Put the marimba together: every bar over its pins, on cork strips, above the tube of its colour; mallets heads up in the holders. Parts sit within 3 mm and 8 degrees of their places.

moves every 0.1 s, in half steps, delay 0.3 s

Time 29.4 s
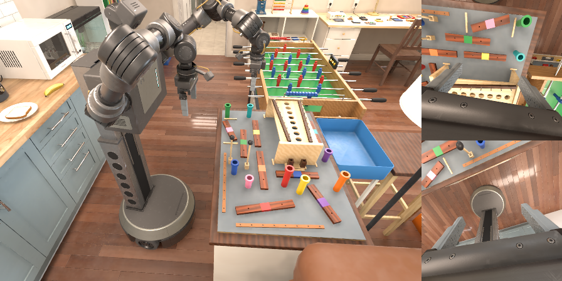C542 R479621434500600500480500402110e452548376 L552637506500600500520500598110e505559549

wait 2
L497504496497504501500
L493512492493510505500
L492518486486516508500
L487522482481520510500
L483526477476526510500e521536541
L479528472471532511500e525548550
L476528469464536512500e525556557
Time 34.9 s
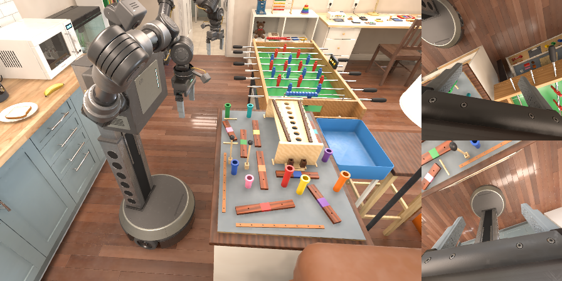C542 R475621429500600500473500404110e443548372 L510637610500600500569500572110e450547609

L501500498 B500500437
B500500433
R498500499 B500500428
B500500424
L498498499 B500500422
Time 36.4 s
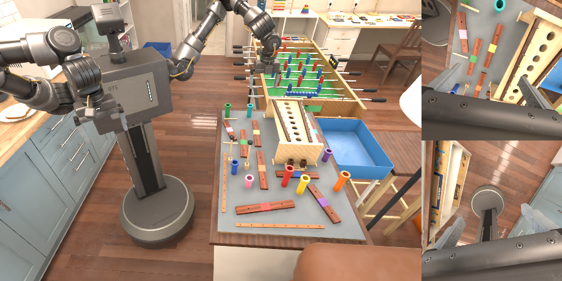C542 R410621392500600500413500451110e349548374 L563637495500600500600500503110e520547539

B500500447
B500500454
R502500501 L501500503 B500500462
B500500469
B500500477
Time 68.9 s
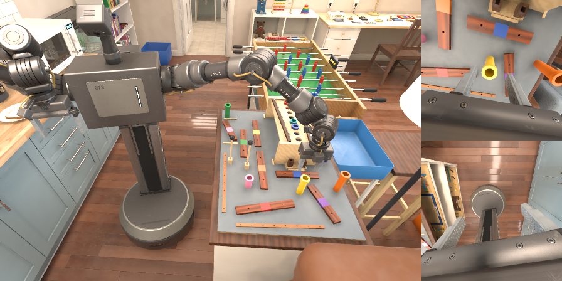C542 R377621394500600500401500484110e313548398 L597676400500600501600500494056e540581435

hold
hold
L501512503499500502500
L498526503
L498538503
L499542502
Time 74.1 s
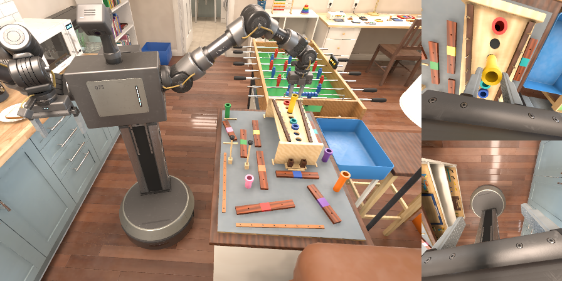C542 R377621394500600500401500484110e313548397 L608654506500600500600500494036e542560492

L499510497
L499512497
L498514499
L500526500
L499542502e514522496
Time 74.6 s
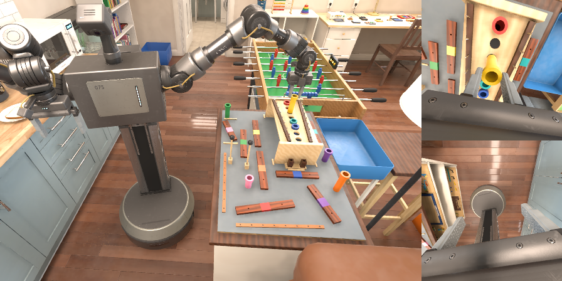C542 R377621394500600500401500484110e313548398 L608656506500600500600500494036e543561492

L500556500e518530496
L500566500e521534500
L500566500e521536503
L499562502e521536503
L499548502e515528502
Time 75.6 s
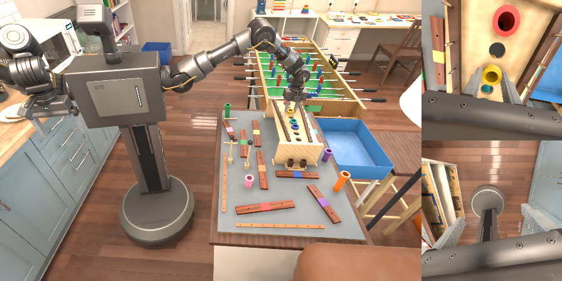C542 R377621394500600500401500484110e313548398 L608678506500600500600500494036e550573492

hold
L499500502500500500511
hold
hold
L500500500
L500494500
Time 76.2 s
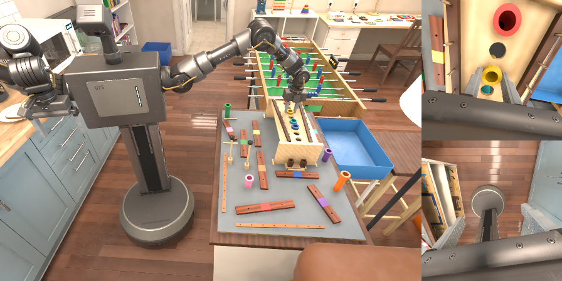C542 R377621394500600500401500484110e313548398 L607678506500600500600500494044e550573492

L500480500
L500458500500500500509
L500434500
L481428505
L454438518
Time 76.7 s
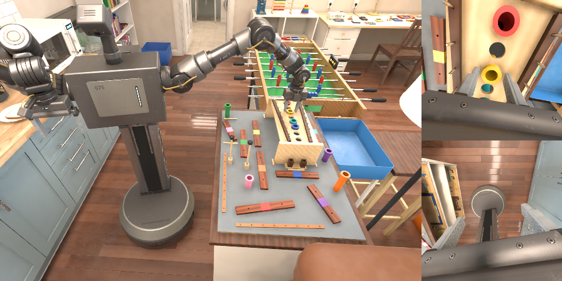C542 R377621394500600500401500484110e313548398 L608675506500600500600500494047e549571492

L425464527e460440498
L408494534e464450498
L402516537e469460503
L399524538e473468508
L399524538e475474509
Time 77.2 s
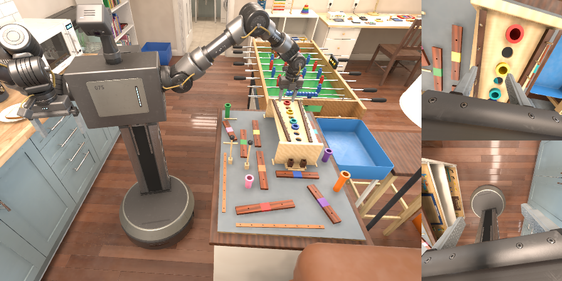C542 R377621394500600500401500484110e314548398 L597662510500600500600500494056e541559492

L397524537e478478511
L400522536e482484513
L399522538e484488516
L399522538e486492522
L398522539e489494528
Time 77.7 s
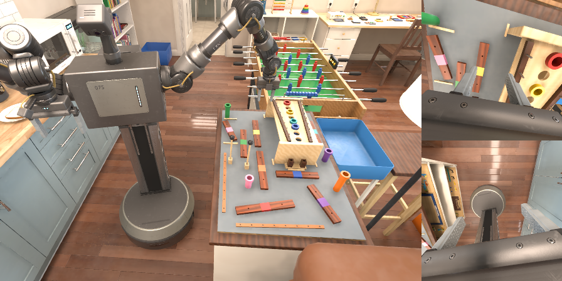C542 R377621394500600500401500484110e314548398 L568669520500600500600500493056e533550495

L399522538e490498534
L399522538e489502540
L403522535e489506544
L405520534e488508551
L422518530e490508547
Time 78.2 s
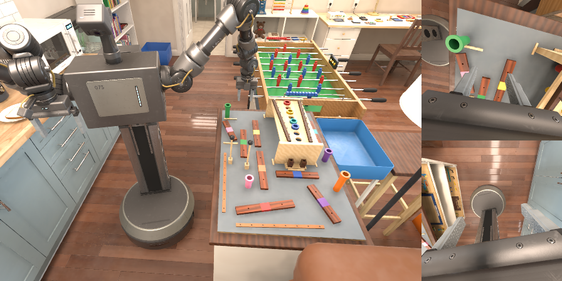C542 R377621394500600500401500484110e313548398 L543675530500600500600500493056e530549503

L445512520e492508535
L471506511e495506518
L489502503e499502506
Le500502500
L500500500
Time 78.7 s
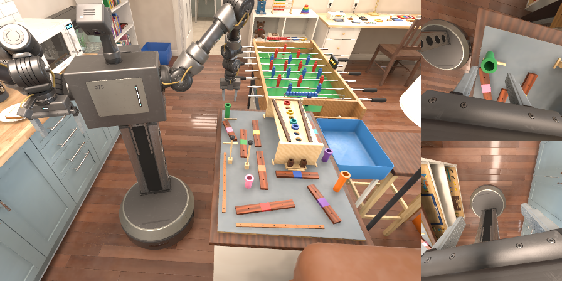C542 R377621394500600500401500484110e313548398 L525679537500600500600500493056e527550513

hold
hold
hold
L500512500
L498526499
L500540500
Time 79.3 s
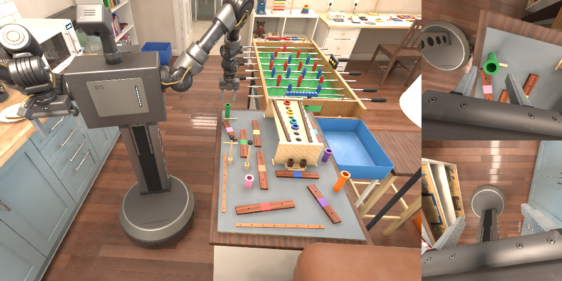C542 R377621394500600500401500484110e313548398 L525679537500600500600500493056e527551513

L502544501
L500538500
L498524499
L498512499
hold
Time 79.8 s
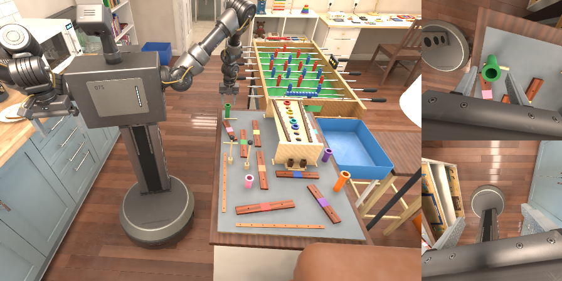C542 R377621394500600500401500484110e313548398 L525688537500600500600500493056e532558518

hold
L500498500498500499475
hold
L500500500500500500500
hold
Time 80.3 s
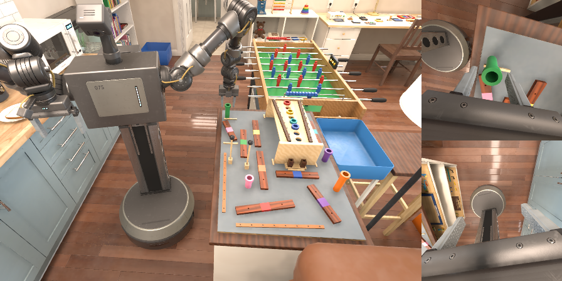C542 R377621394500600500401500484110e313548398 L525689537500600500600500493056e533560519

L500500500
hold
L500498500
L500486500500500500494
L500472500
L498448499
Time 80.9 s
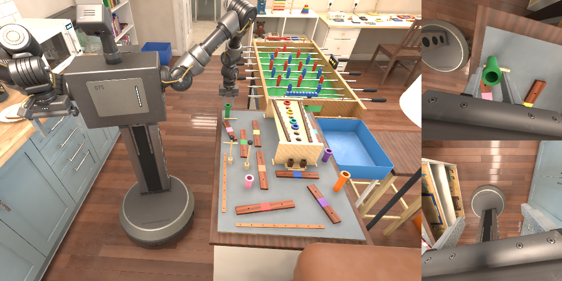C542 R377621394500600500401500484110e313548398 L525689537500600500600500493036e533560519

L500426500
L506406497e464432429
L518398492e485446395
L544412479e515476374
L571434464e534504373
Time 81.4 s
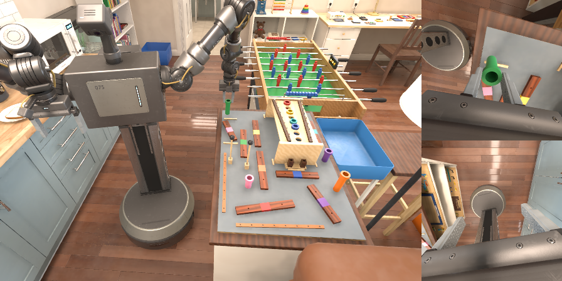C542 R377621394500600500401500484110e314548398 L525680537500600500600500494036e527551514

L590456454e535518391
L598468451e518512423
L598474451e503504449
L597472453e497500464
L598472451
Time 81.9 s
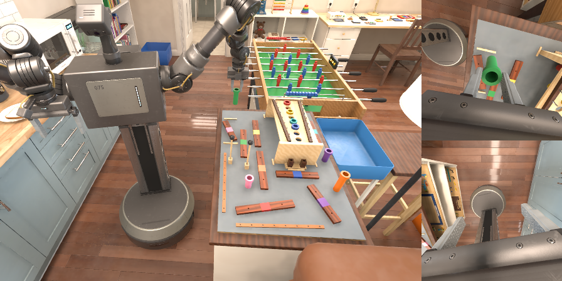C542 R377621394500600500401500484110e313548398 L540659529499600501600501494036e530546481

L599472450
L599474450
L598474451
L598474451
L595472452e517514507
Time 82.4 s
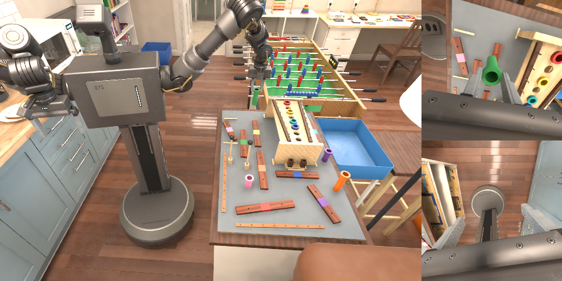C542 R377621394500600500401500484110e313548398 L565652516499600500600501494036e530546474

L596472450e521520512
L596474450e524524518
L598482451e530532524
L591496456
L562536470
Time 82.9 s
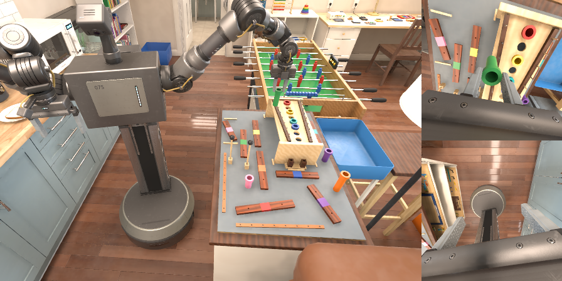C542 R377621394500600500401500484110e313548398 L588645504499600500600501494036e533549475

L531570485
L510570494
L501546498
L497520501
L496506503
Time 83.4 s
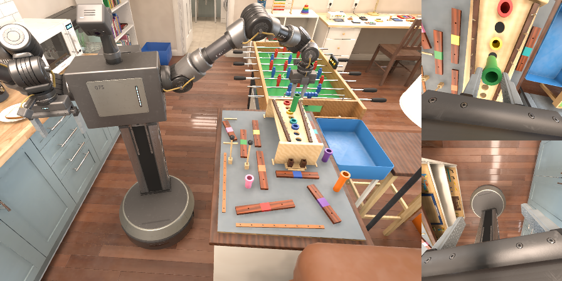C542 R377621394500600500401500484110e313548398 L607652495499600500600501494036e543561479

hold
hold
hold
L503504499
L503510499
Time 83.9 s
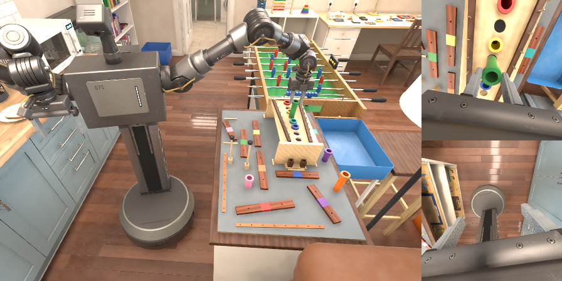C542 R377621394500600500401500484110e313548398 L607656495500600500600500494036e544562478

L500512500
L500514500
L498522499
L498534499
L500550500
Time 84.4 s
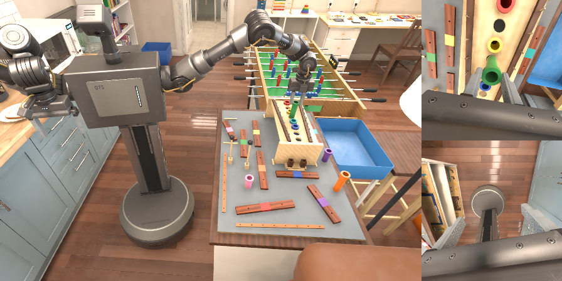C542 R377621394500600500401500484110e313548398 L607658495500600500600500494036e545563478

L500560500
L499564502
L499558502
L498544499
L498528499
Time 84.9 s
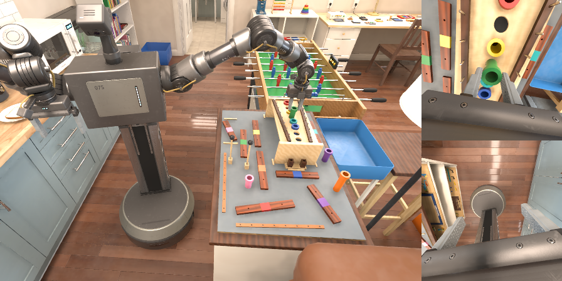C542 R377621394500600500401500484110e313548398 L607670495500600500600500494036e549571478

hold
L500502500
L500500500
hold
hold
